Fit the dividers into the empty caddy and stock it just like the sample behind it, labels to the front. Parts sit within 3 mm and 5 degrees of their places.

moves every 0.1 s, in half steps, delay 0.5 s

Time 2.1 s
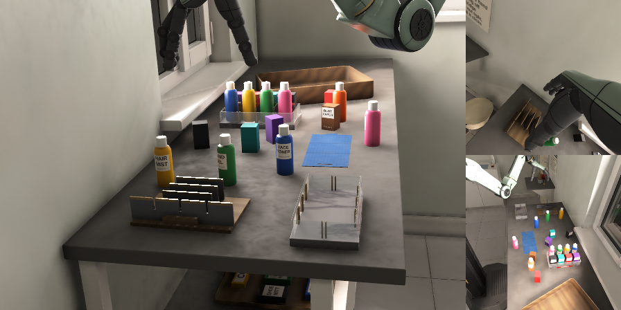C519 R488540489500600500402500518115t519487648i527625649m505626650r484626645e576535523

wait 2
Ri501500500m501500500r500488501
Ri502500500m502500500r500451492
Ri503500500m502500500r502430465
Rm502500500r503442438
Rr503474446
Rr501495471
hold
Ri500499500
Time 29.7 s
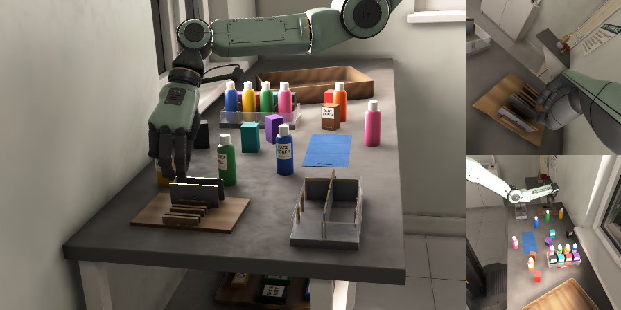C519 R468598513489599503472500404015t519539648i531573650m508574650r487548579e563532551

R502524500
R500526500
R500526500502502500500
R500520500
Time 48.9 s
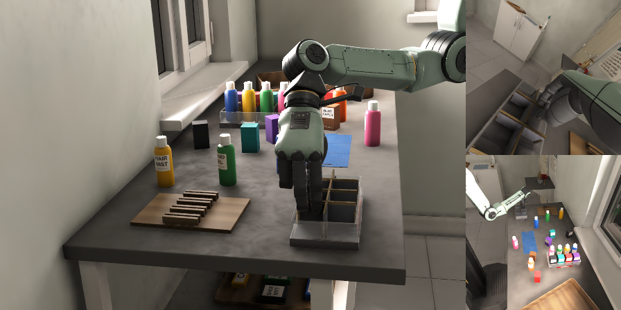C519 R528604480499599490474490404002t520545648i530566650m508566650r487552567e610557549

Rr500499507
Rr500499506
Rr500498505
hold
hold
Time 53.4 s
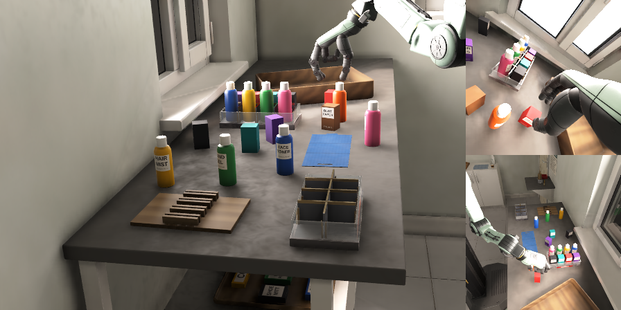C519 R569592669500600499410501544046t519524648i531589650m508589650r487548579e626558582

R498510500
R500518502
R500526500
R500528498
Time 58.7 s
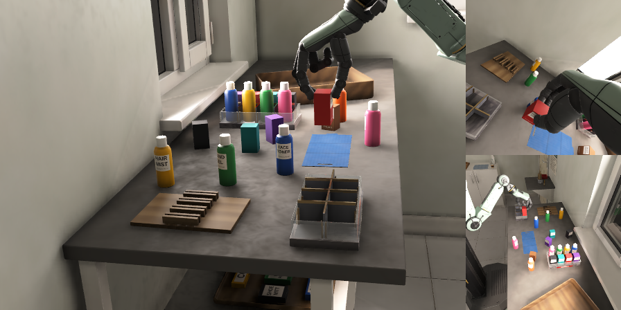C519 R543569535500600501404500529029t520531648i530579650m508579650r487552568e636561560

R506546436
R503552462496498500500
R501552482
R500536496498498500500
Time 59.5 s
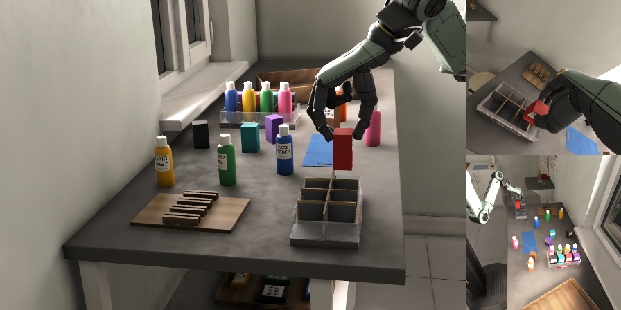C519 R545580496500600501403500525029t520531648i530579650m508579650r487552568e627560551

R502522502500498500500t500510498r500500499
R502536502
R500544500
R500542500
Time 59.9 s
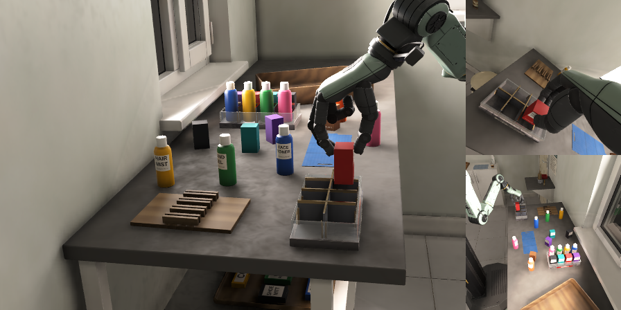C519 R545584496500600500403500525029t520531648i530579650m508579650r487552568e628560551

R500534500
R500524500
R502516500
hold
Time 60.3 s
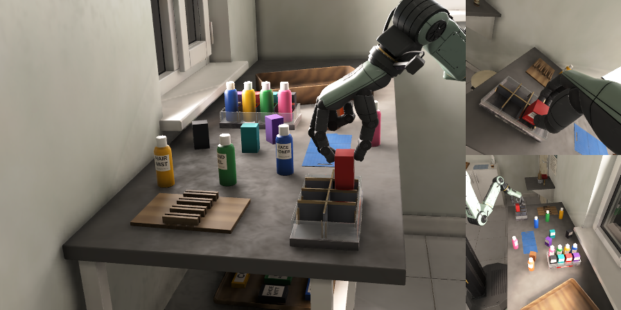C519 R545590496500600501403500524029t519531648i530579650m508579650r487552567e630560554

R500502500
hold
hold
Rt500507499i500496499m500496499
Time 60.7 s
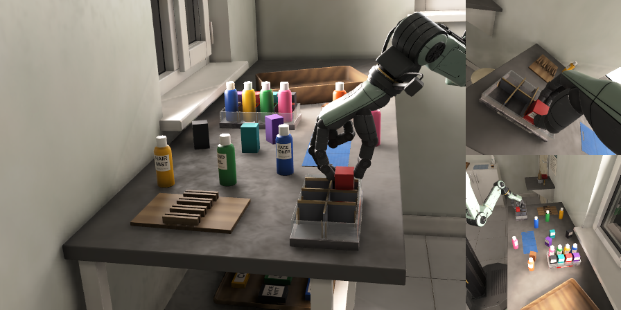C519 R545597496500600501403500524029t519531648i530579650m508579650r487552567e631561555

Rt500502500i500499500m500499500
Rt500499500i500501500m500501500
R500500500
Ri500501500m500501500
Rt500499500i500501500m500501500
Rt500497500i500503500m500503500
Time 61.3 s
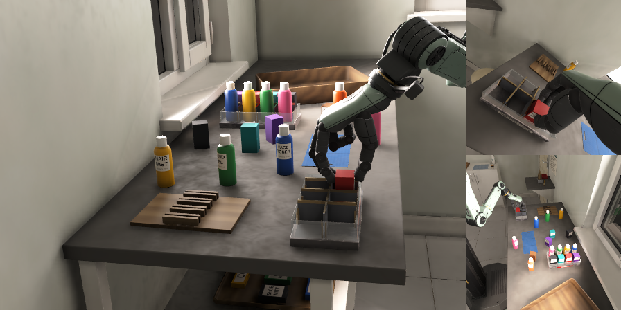C519 R545597496500600500403500524033t519529649i531580650m508581650r487552567e631561555

Rt500493500i500508500m500507500r500498504
Rm500507500r500497507
Rt500497500r500497508
Rr500499507
Rr500500505
R500496500r500500504
R500474502
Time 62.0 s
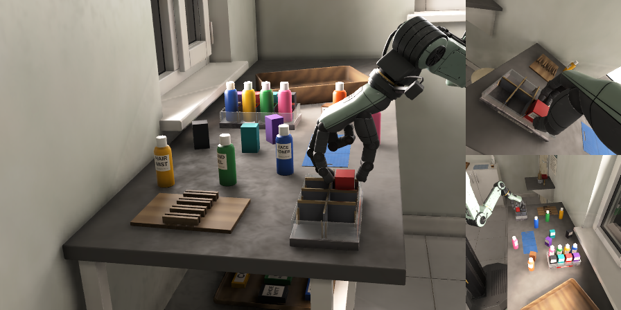C519 R545597496500600500403500524045t519523649i531587650m508587650r487550571e631561555

R498450504
R495440516500496500500
R493442534500492500500
R490460560500492500500
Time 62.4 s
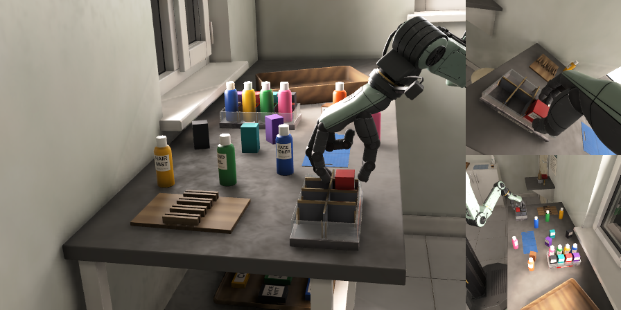C519 R545597496500600500403500524047t519523649i531589650m508589650r487548579e631561555

R485476580500490500500
R483490589500488500500
R483498593502488500500t500501500
R483500591502488500500
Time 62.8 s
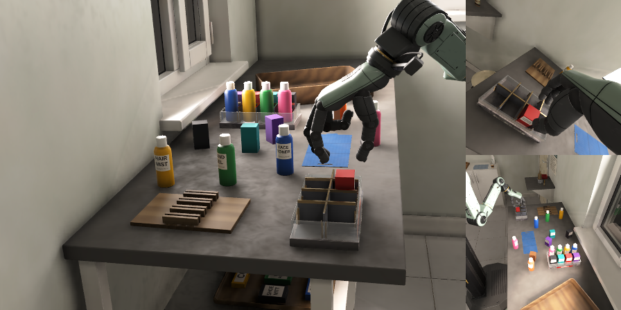C519 R544585500500600500402500521047t519523649i531589650m508589650r487548580e630561555

R483500585500486500500
R483500583500486502500
R483502583502488502500
R483500583502488502500
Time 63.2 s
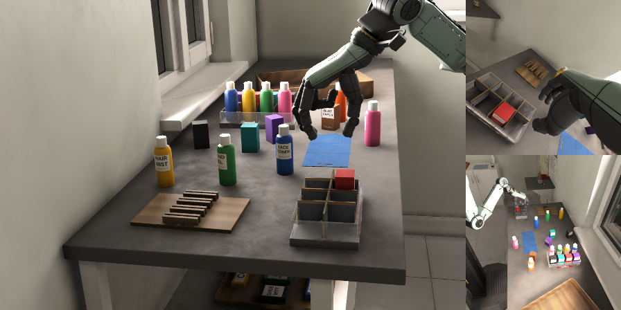C519 R541582519500600500401500512047t519523649i531589650m508589650r487548580e637561561

R485500584502488500500
R483500583502486500500
R483500583502486500500
R483500587502486500500
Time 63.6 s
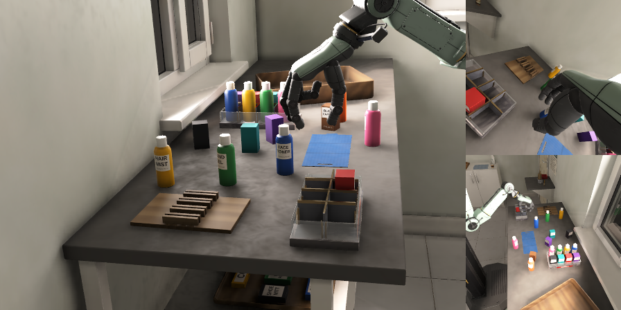C519 R536582538500600499400500501046t519523649i531589650m508589650r487548580e643560561

R483500591500486500500
R481500595500484500500
R478500601502484500500
R478500603502486500500
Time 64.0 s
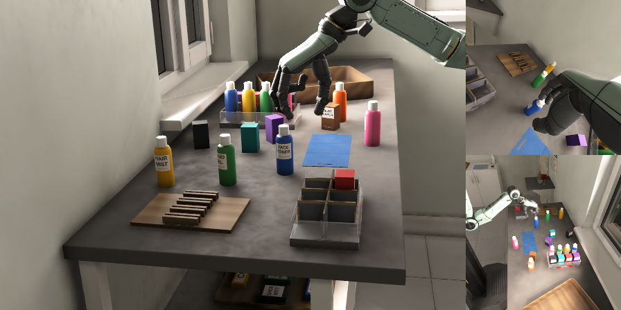C519 R533582557500600500400500490046t519523649i531589650m508589650r487548580e640560558

R480500603502486500500
R480504601502486500500
R481510597502486500500
R485526582502488500500
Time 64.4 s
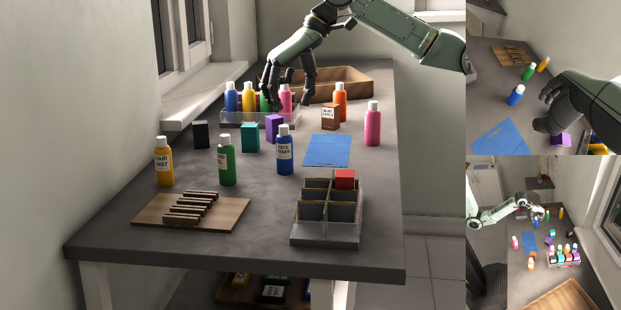C519 R528582578500600499402500478046t519524649i531589650m508589650r487548580e629560561

R488540560500492500500
R493546534500494500500
R498544514502496500500
R500528504
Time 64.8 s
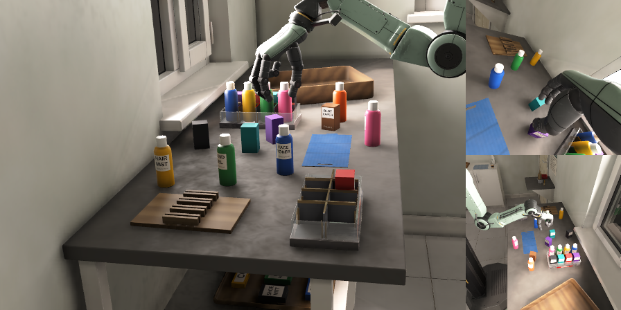C519 R523584603500600500406499466046t519524649i531589650m508589650r487548580e616558571

hold
hold
hold
R500508500
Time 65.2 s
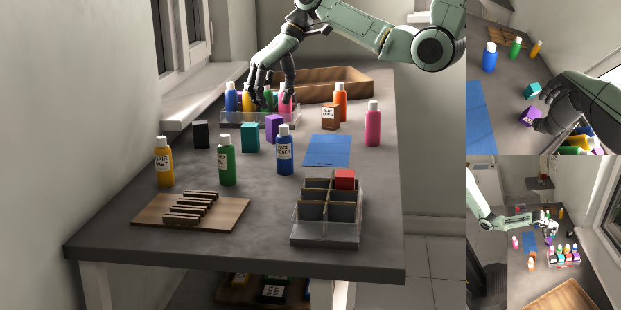C519 R522594610500600499408500462046t519524649i531589650m508589650r487548580e613557575

R498516498
R500522498
R500528500
R500526500
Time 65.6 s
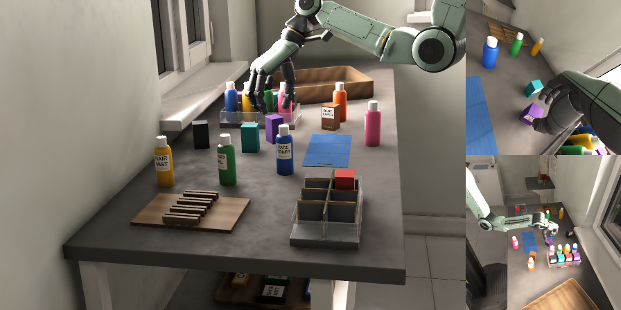C519 R522594610500600500408500462046t519524649i531589650m508589650r487548580e613557575

R502520500
R500512500
hold
hold
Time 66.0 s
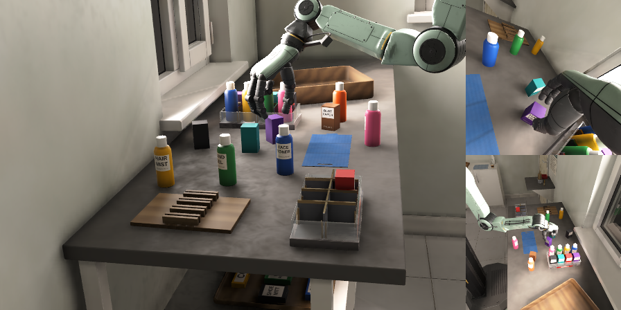C519 R521599610500600500408500462046t519524649i531589650m508589650r487548580e614557575

hold
Rt500504500i500495500m500496500
Rt500505500i500493500m500494500
Rt500505500i500493500m500494500
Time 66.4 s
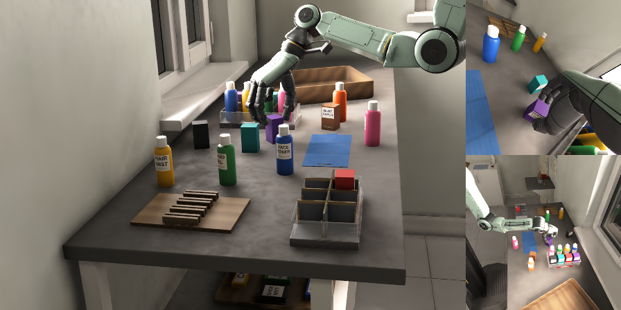C519 R521602610500600500408500462046t519524649i531589650m508589650r487548580e614558574

Rt500504500i500493500m500494500
Rt500504500i500493500m500494500
Rt500504500i500496500m500494500
Rt500502499i500497499m500499499
Rt501507498i499496498m500498498r500500498
Rt501511498i499495498m500497498r500500496
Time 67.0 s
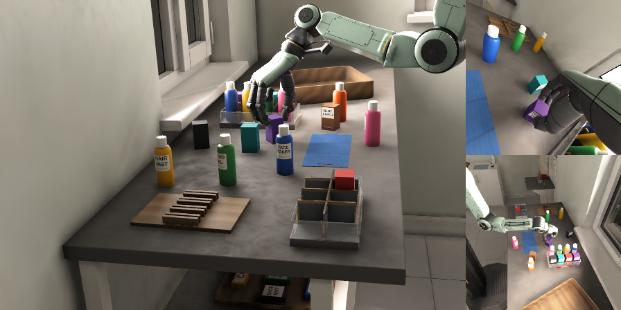C519 R521602610500600500408500462034t519528649i531581650m508583650r487548580e615558574

Rt501512498m500496499
R500486498i499494499r500500496
R500460496500502500500t501510498m500495499r500500497
R502440488500506500500r500500497
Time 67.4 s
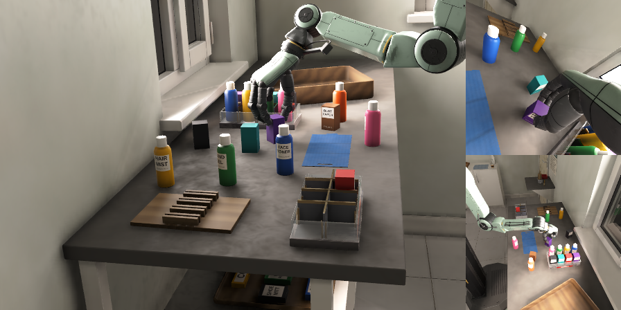C519 R521602610500600500408500462031t519528649i531578650m508579650r487548580e615558574

R507430474500510498500r500501497
R512432454500512498500
R516444435500512500500m499495498r500501497
R521462417500514500500
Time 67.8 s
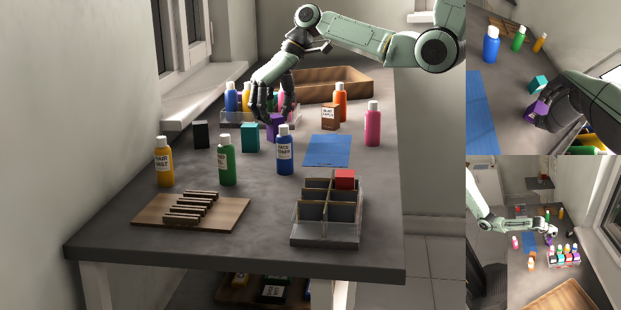C519 R522599610500600500407500462029t519530649i531578650m508579650r487548575e614558574

R523478407500516500500r500501497
R525488403498516500500
R525496401498516500500
R523500403498518500500m500496498r500501499
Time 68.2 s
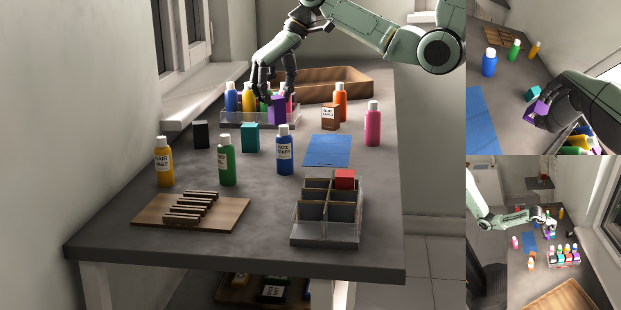C519 R523584602500600500405500470029t519530649i531578650m509579650r487549571e618559570

R523502407500516500500
R523502411500516500500
R521500417498516500500
R519500421498514500500
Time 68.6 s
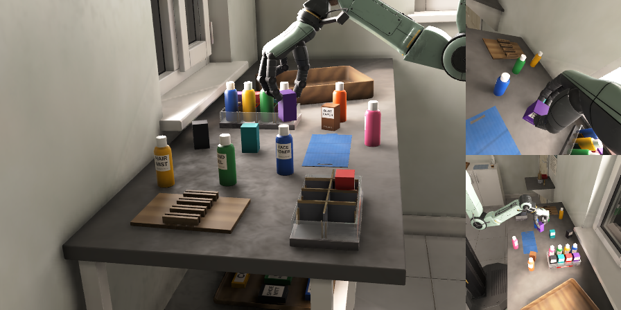C519 R529580582500600500402500482029t519530649i530578650m508579650r487550568e630561560

R519500423498514500500
R519500425498514500500
R521500425498512500500
R521500425498512500500
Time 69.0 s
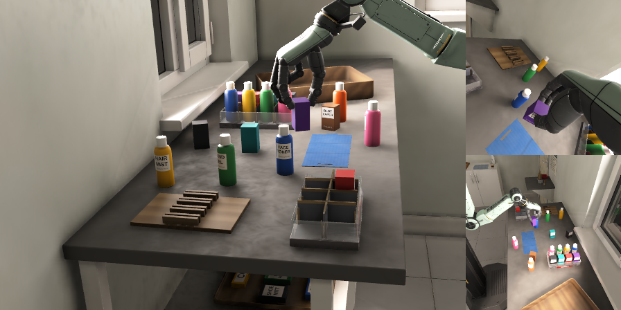C519 R535580561500600501400500495029t519530649i530578650m508579650r487551567e642560558

R519500425498512500500
R519502423500512500500
R519500419500512500500
R519500419498512500500
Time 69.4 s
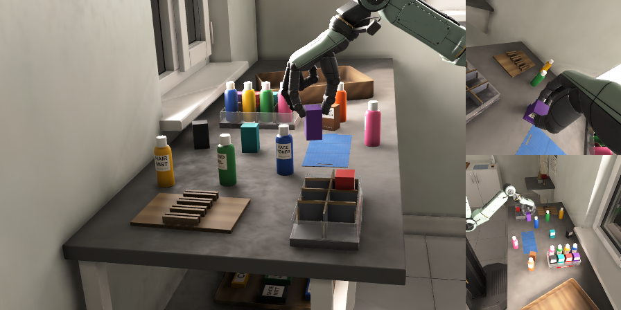C519 R540580542500600501400500508029t519530649i530578650m508579650r487551567e646560561

R519502421498510498500
R518504431498508498500
R512516454498506498500
R507522476
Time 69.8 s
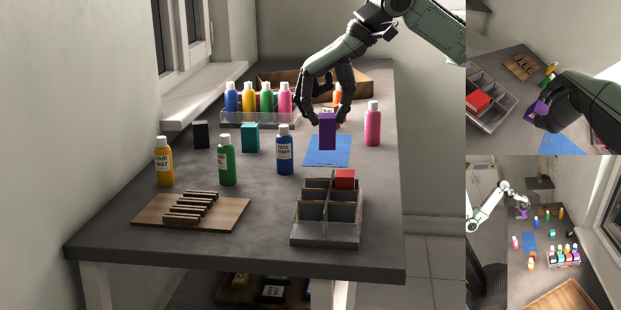C519 R544580526499600501401499516029t519530649i530578650m508579650r487551567e641560563

R502514490
R500504500500500500500
hold
hold
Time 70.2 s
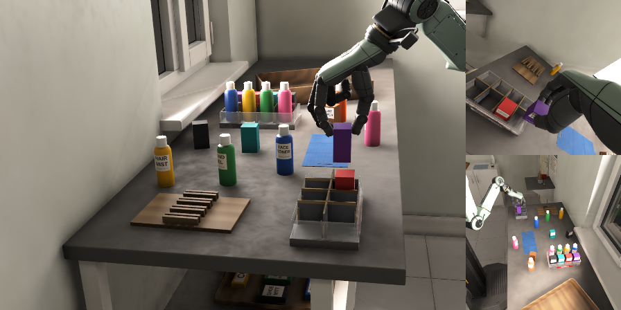C519 R548581510499600501403499524029t519530649i530578650m508579650r487551567e635561560

R498508500496502500500
R498520500492504498500
R500536502
R500546502
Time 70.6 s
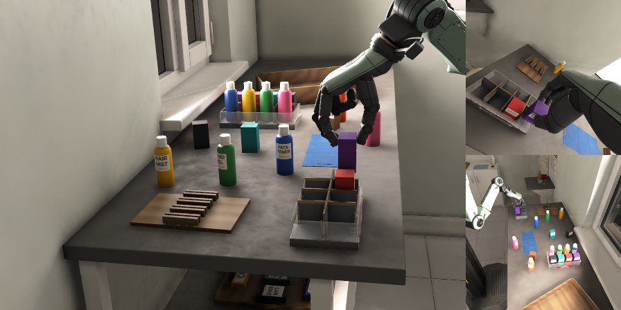C519 R549584508500600501403500525029t519530649i530578650m508579650r487551567e635561560

R500544500
R500538500
R500528500
R500516500
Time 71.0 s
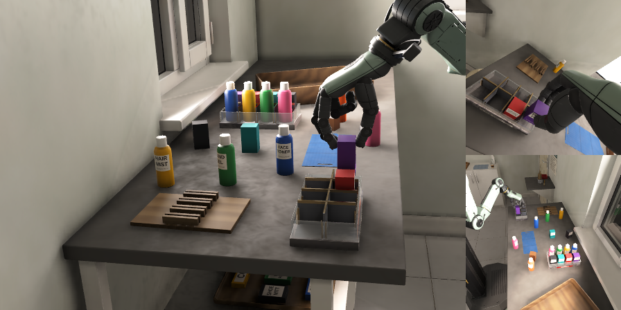C519 R548588508501600497404502526029t519530649i530578650m508579650r487551567e637561561

hold
R502502500
hold
R500500500
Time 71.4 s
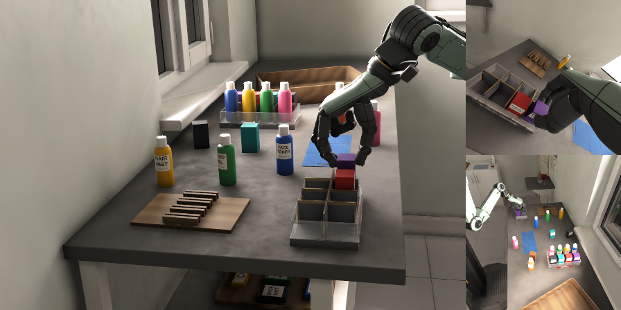C519 R548596508501600497404502526029t519530649i530578650m508579650r487551567e639560563

Rt500508499i500495499m500497500
Rt500503500i500498500m500499500
Rt500499500i500501500m500500499
Rm500501500
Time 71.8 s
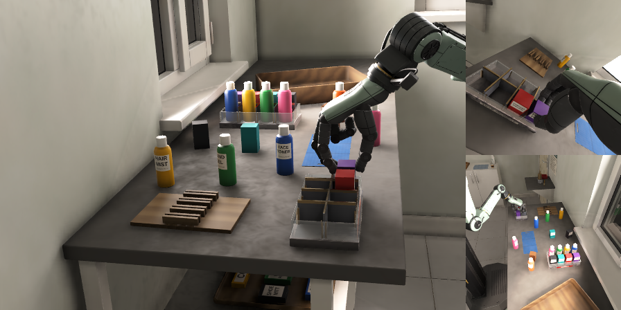C519 R548598508501600497404502526029t519530649i530578650m508579649r487551567e639560563

Ri500501500m500501500
Rt500499500i500501500m500501500
Rt500497500i500503500m500503500
Rt501493500i500508500m500507500r500499504
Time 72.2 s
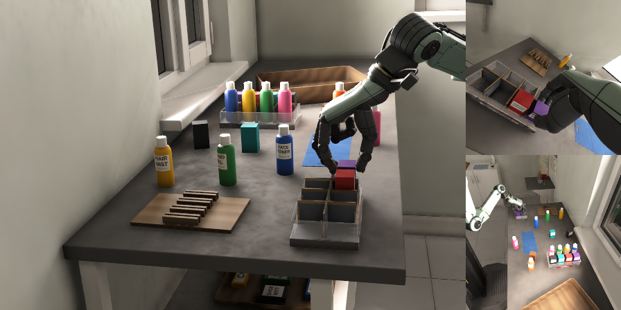C519 R548598508501600497404502526032t519528649i531579651m508580650r487551567e639560563

Ri500509500m500507500r500497507
Rt501498500m500505500r500497508
Rt500501500i500502499r500499507
Rr500500505
R500496500
R500474500r500500502
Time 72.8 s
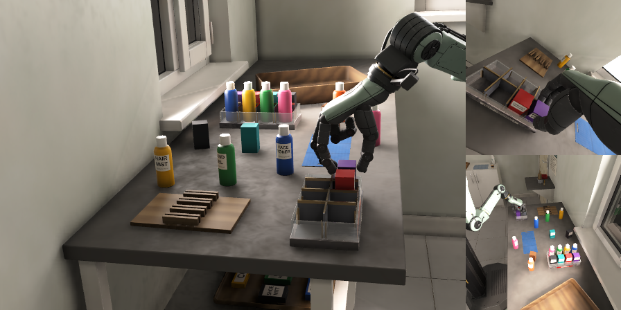C519 R548598508501600497404502526042t519524649i531585651m508585650r487550569e639560563

R498452502500498500500
R494444512500490500500
R489446526500480500500
R478458545500474500500
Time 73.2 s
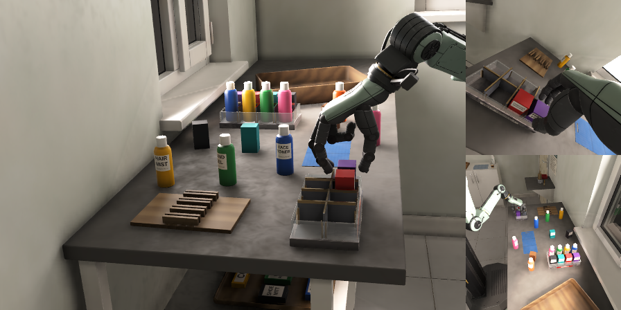C519 R548598508501600497404502526046t520523649i531588650m508589650r487548578e639560563

R470472561500472500500
R468486565502472502500
R470496563502470502500
R470500561500470500500
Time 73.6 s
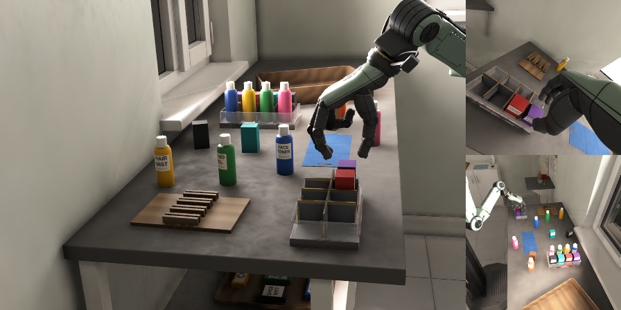C519 R547587510501600497402501521046t520523649i531588650m508589650r487548580e638560562

R470500561500470502500
R470500563502468502500
R470500563502468500500
R468500565502464500500
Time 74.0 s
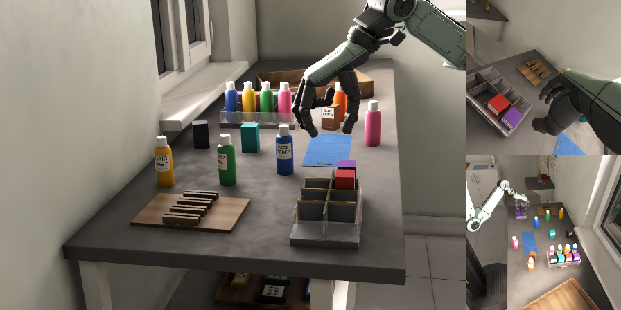C519 R541582523501600498400501499046t520523649i531588650m508589650r487548580e641560562

R466502569502460500500
R461500577502458502500
R457500585502454502500
R457500591502452500500
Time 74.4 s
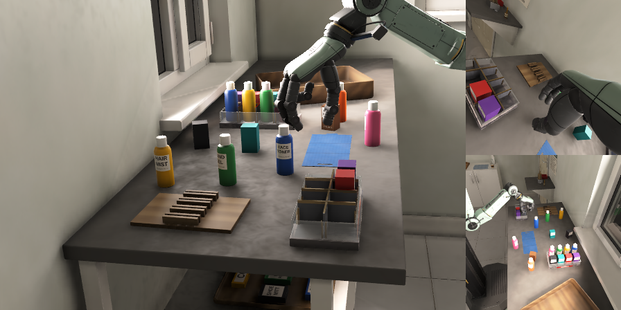C519 R534582537502600498403501474046t519523649i531588650m508589650r487548580e637561559

R457500591502450500500
R455500590500452500500
R455498590500454500500
R457502589502456502500
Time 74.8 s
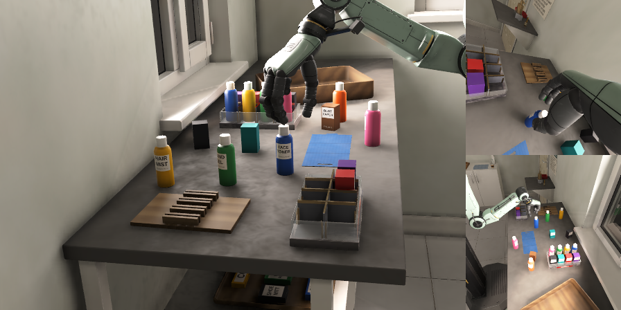C519 R526582553501600499416500445046t520523649i531588650m508589650r487548580e622560561

R459508585502460502500
R466520571502466500500
R474534555502472500500
R483544533502478500500
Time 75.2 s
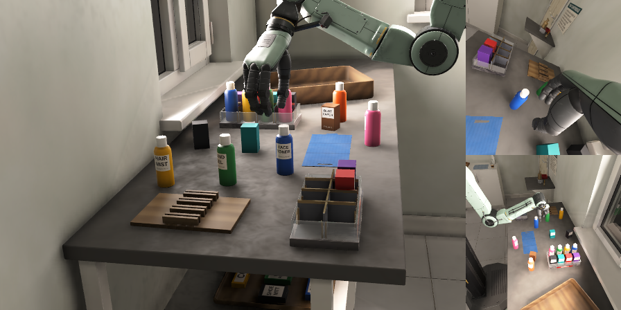C519 R515582573501600499443500418046t519523649i531588650m508589650r487548580e600554573

R491544518502484502500
R498532506502492502500
hold
R500502500
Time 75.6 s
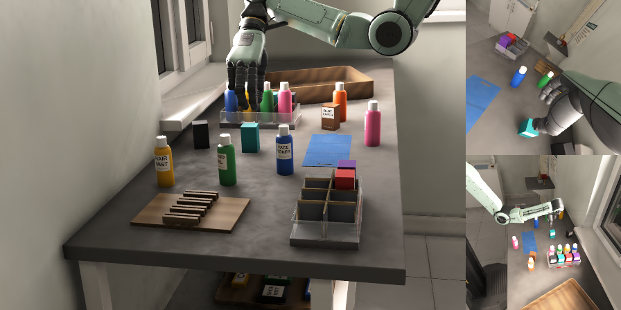C519 R507586591501600499469499405046t519523649i531588650m508589650r487548580e585544584

R500500500500500500500
hold
hold
R500504500
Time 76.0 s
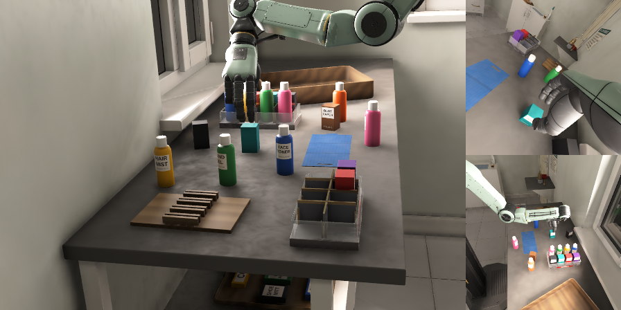C519 R505594594500600500479500402046t519523649i531588650m508589650r487548580e582542586

R500512500
R500520500
R500526500
R500526500
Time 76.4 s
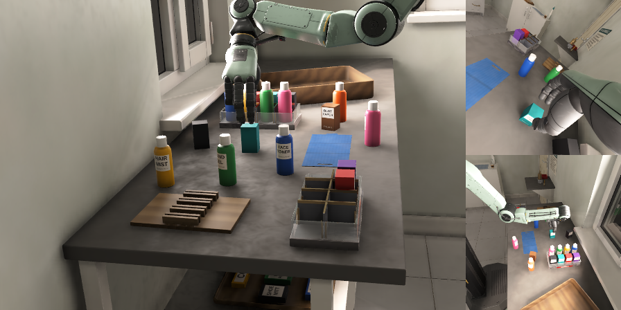C519 R505594594500600500479500402046t519523649i531588650m508589650r487548580e582542586

R500522500
R500516500
hold
hold
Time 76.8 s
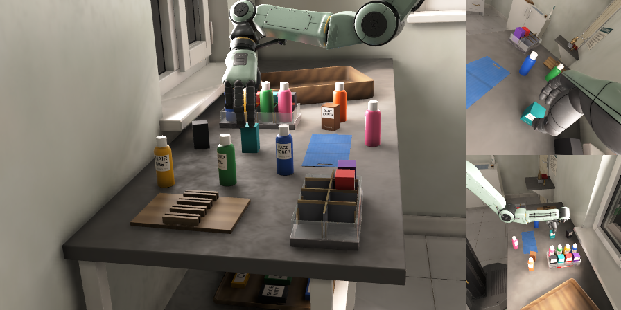C519 R505599594500600500479500402046t519523649i531588650m508589650r487548580e582542586

Rt500501500
Rt500504500i500497500m500496500
Rt500506500i500496500m500495500
Ri500496500m500495500
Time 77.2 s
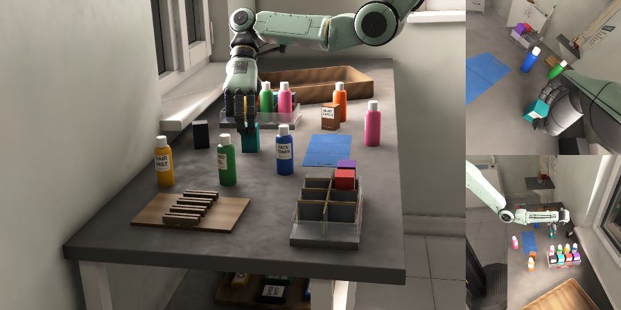C519 R505602594500600500479500402046t519523649i531588650m508589650r487548580e582542586

Rt500505500i500496500m500495500
Rt500504500i500496500m500495500
Rt500504500i500496500m500495500
Rt499500500i500496500m500500499
Rt500503499i499500500m500499499
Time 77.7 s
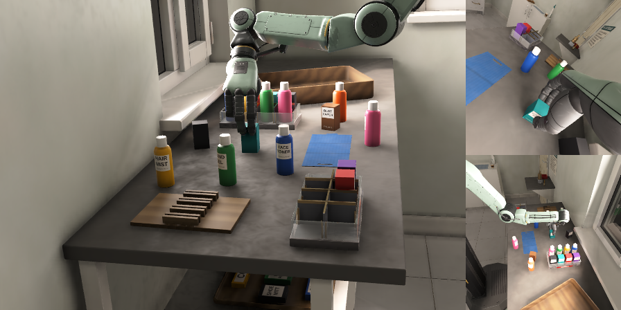C519 R505602594500600500479500402037t520529649i531585650m508584650r487548580e582542586

Rt500508498i500499500m500497499r500500498
Rt501512497i500498499m500495499r500500496
R500484498500504500500i500496499
R500458498500508500500i499495499m500494498r500500496
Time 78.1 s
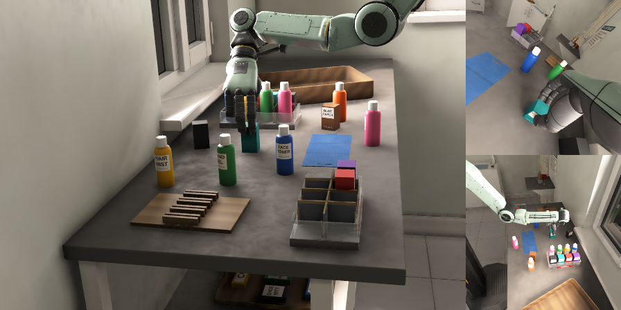C519 R505601594500600500479500402031t520530649i531581650m508580650r487548580e582542586

R500436488500514500500r500500497
R499422470500520500500r500500497
R500424448500526500500r500501497
R501434426500530500500
